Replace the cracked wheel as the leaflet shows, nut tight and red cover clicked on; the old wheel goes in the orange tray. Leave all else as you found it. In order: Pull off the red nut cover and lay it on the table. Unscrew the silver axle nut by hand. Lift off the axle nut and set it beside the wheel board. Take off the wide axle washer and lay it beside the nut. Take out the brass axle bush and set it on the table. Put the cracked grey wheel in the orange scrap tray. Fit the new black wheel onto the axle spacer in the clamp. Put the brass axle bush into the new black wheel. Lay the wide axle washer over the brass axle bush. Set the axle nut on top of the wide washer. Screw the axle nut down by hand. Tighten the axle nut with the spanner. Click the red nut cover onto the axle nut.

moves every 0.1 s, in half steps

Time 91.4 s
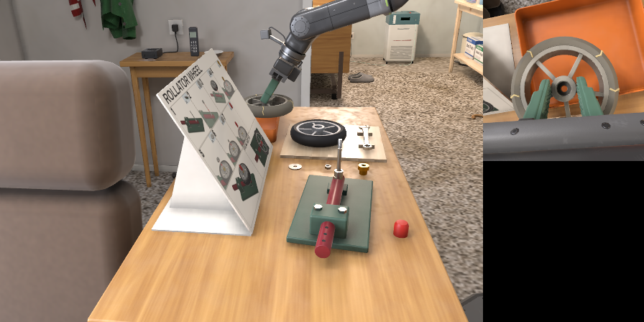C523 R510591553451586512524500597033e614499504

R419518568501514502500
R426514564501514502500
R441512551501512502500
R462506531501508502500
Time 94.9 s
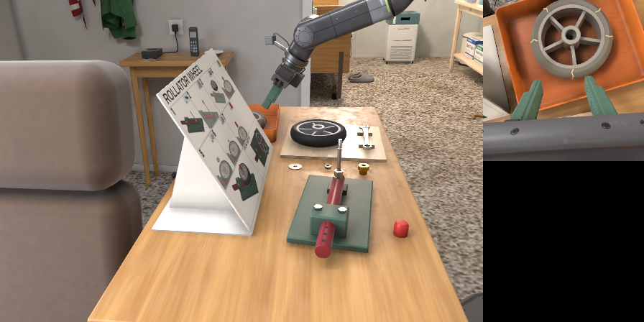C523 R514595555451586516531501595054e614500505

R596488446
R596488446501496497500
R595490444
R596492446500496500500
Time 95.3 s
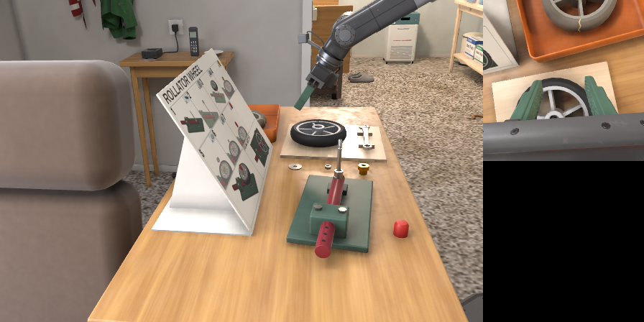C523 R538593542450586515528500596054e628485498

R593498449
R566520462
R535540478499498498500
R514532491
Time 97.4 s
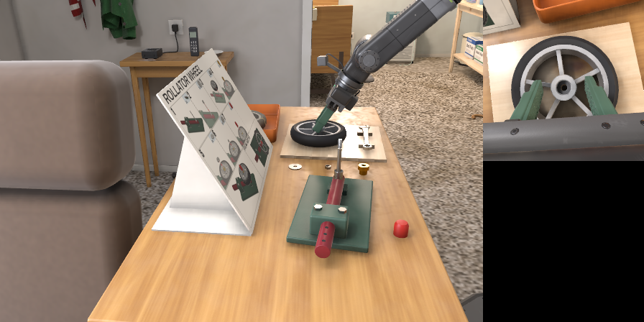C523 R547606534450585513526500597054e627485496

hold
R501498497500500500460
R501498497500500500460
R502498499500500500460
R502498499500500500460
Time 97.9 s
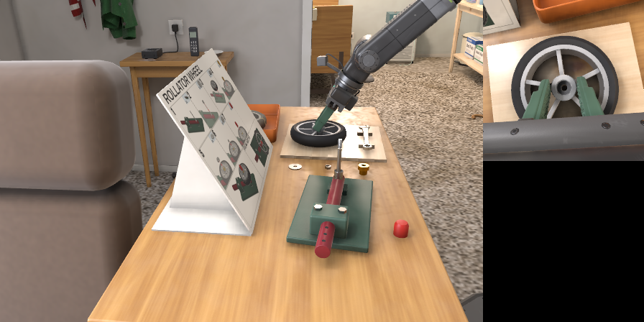C523 R547606534450586513526500597033e627485496

R502498499500500500490
R502498499500500500490
R502494499501500502490
R503470495
R501446485500498500500
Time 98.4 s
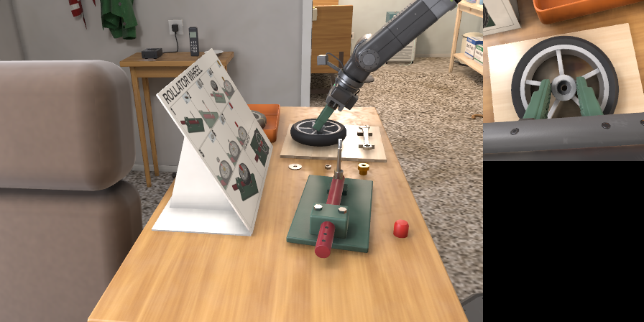C523 R546604534450585513526500597033e629483495

R500438456500492500500
R500440427500486500500
R500448408500482500500
R500456401500480500500
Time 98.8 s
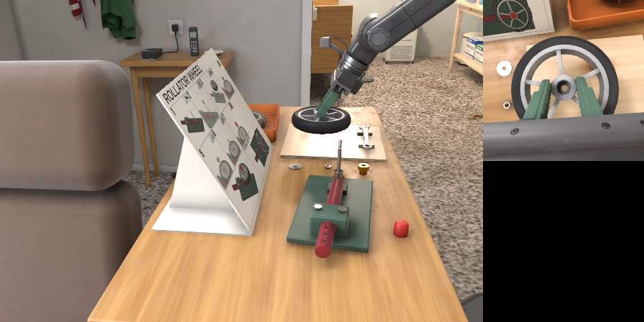C523 R546591520449586509517500599033e637477488

R499460399500480500500
R501458399501480502500
R501458399499480503500
R499458399498480501500
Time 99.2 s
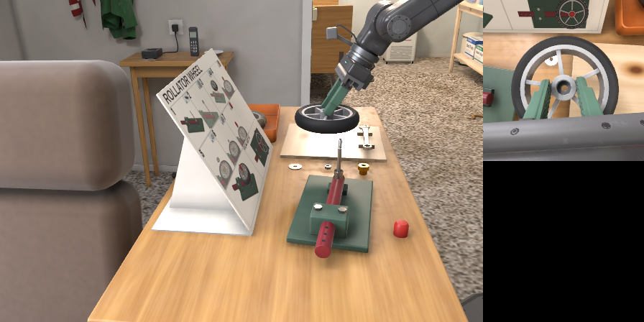C523 R546583498448585501502500600033e645472480

R498460402500482500500
R500460401500482500500
R502458401498480501500
R500458401498480501500
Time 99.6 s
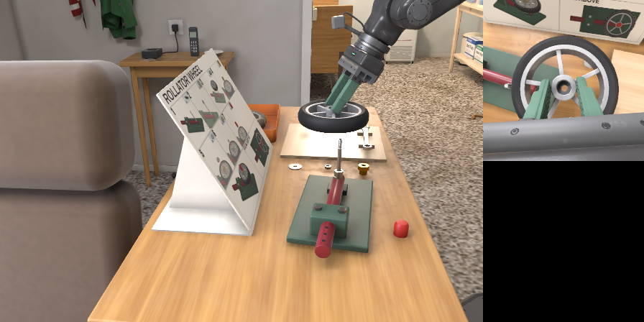C523 R546574476449586493487500599033e651470473

R499462399500480500500
R499468406500482500500
R501498432498486501500
R501526464498492501500
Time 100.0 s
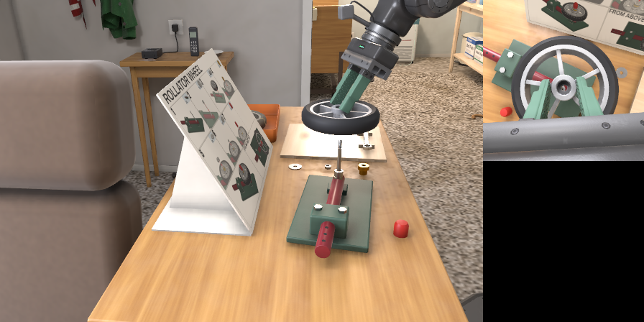C523 R545570456450586487475500597033e653469468

R502526487
hold
hold
hold
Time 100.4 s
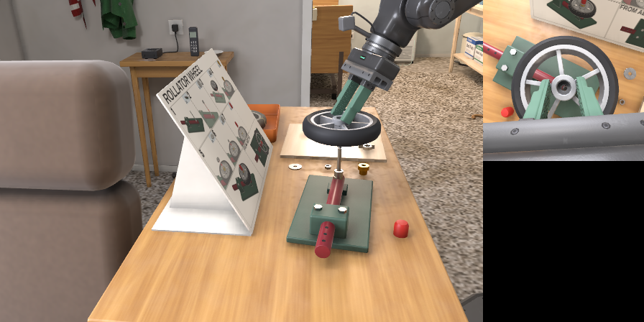C523 R546573455450586486473500596033e651470467

hold
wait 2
R501498502
hold
hold
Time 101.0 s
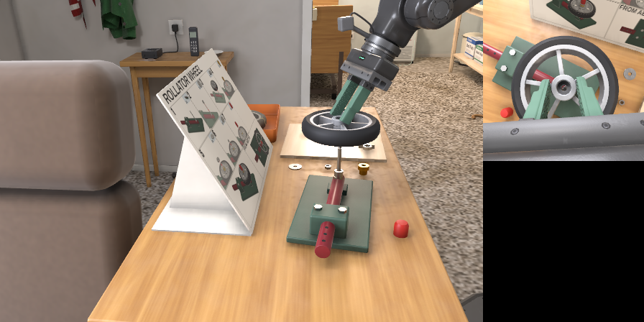C523 R545573455450586486473500596033e651470467

hold
R504502501501500502500
R504510501
R504512499
R504512501
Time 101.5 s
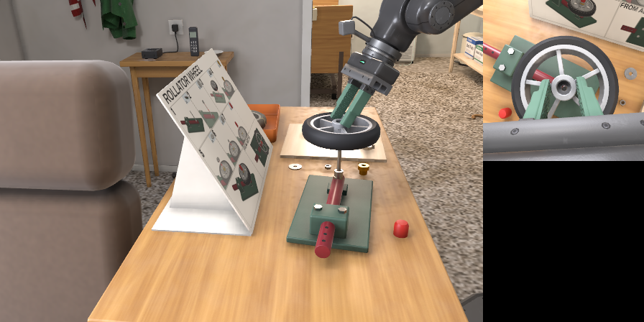C523 R545575455450585486473500596033e650471467

hold
R503500501
hold
hold
R502506499
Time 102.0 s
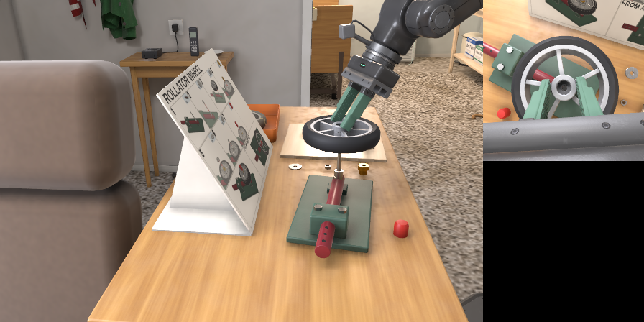C523 R546577455450585486473500596033e649471467

R502516499
R500516500
R497510499
R504504499
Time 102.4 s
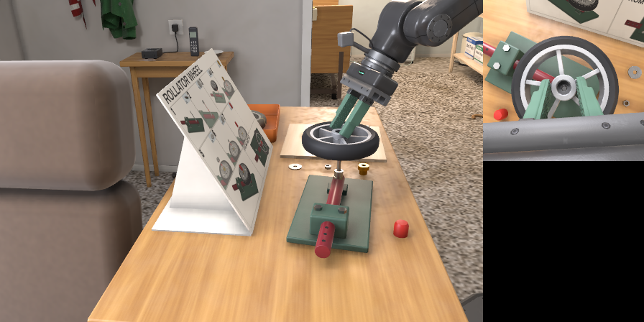C523 R545580455450585486473500596033e647472466

R508500499
R505502503
R497502505
R499504503
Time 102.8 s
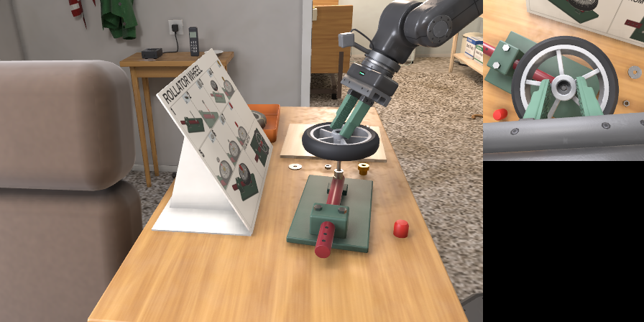C523 R545581455450585486473500596033e647472466

R502504499
hold
hold
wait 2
R504510501
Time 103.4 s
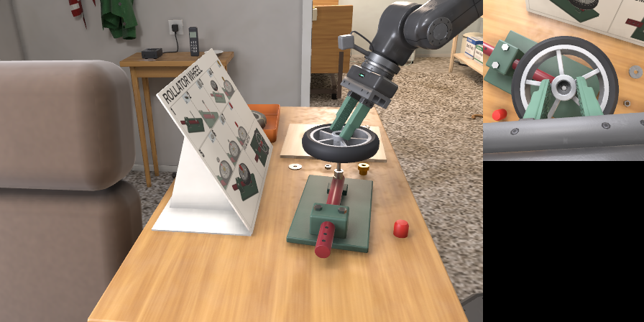C523 R545581455450585486473500596033e647472466

R504524501
R504538501
R504542501
R504534501
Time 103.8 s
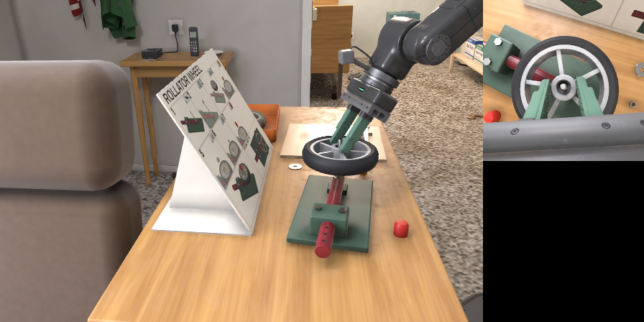C523 R546589455449585486473500596033e642475465

R503522501
hold
R504500501
hold
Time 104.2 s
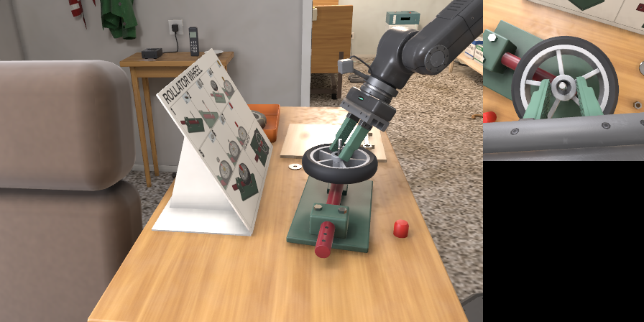C523 R546592455449585486473500596033e640476464

hold
R503498501499500498513
hold
hold
hold
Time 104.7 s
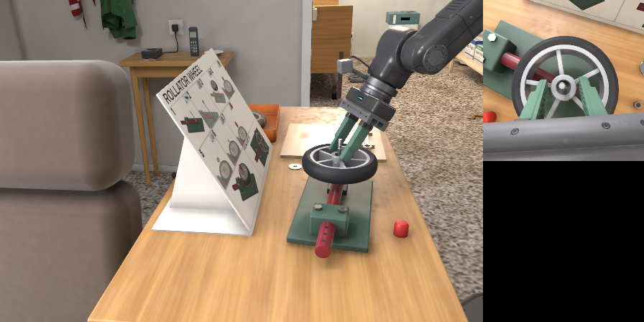C523 R546592455450585486473500596046e640476464

hold
R502500499
R502482499
R502450499
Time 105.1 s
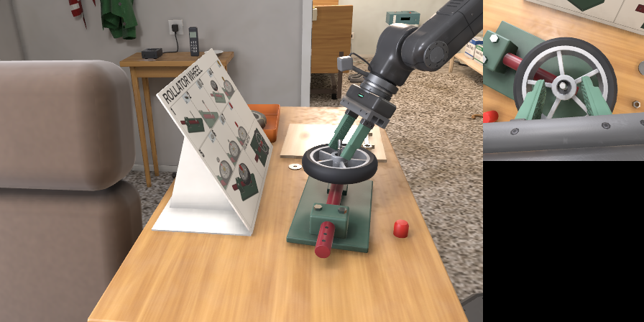C523 R546590455450585486473500596046e641475465

R509430510500502500500
R521436527501504497500
R534468548503508495500
R546514565502512493500
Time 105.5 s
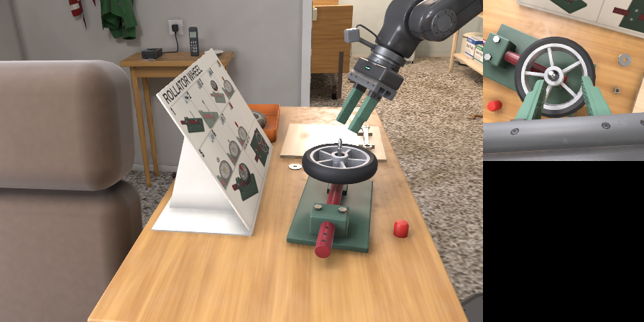C523 R551580462452587489478500597046e650470469

R550546572501512491500
R554554575501514491500
R550562570501512491500
R544572557502510493500
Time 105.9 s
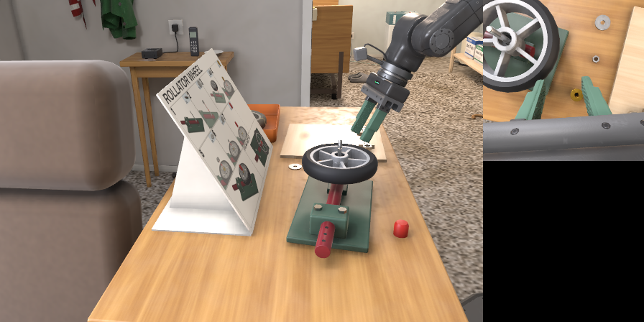C523 R562593478457590494487501599046e649471473

R530576541503508495500
R517570520
R507548508499502498500
R503520501
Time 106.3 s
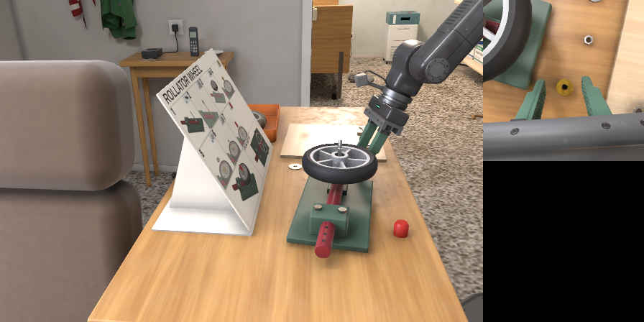C523 R565606482458591495490501599046e639475474

hold
hold
hold
hold
R501512502
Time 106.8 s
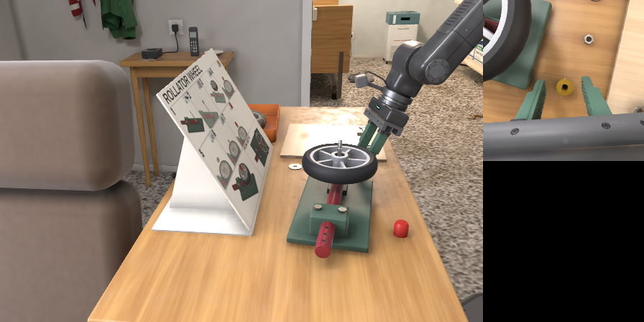C523 R565607482458591495490500599046e639476474

R501526502
R502528499
R502520499
hold
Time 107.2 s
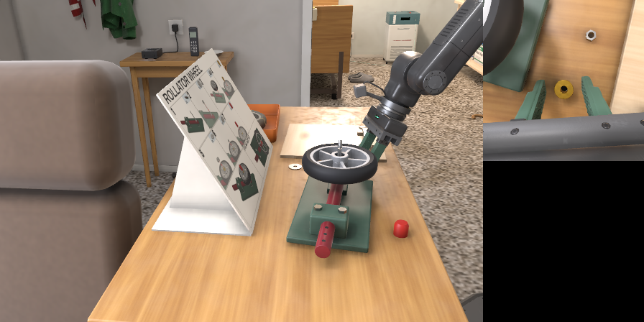C523 R565612482458591495490500599046e634478473

hold
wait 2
R502500499500500500460
R502500499500500500460
R502498499501500502460
